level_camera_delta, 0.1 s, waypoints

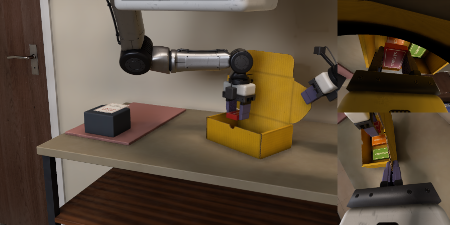R 412 277 1141, -50 64 58, 77 2 64, 2. L 225 359 1246, 0 100 0, 62 0 -78, 44. Base. Camera 451, 0 27 96, 100 0 0

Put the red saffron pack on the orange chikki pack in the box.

R499501501500500500498 L503549496500504500497 B500500500
